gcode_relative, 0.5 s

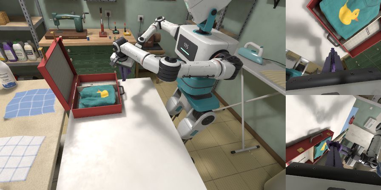R 446 -157 189, 52 79 -34, -15 48 87, 2. L 484 -97 154, -12 -33 -94, 83 -55 9, 10. Base. Camera 618 729 681, -24 -74 -63, -96 26 7

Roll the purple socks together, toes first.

T1 G91 G1 X5.0 Y8.9 Z-4.4 A0.0 B0.0 C0.0 S0.0
T2 G91 G1 X0.0 Y0.0 Z0.0 A0.0 B0.0 C0.0 S8.0
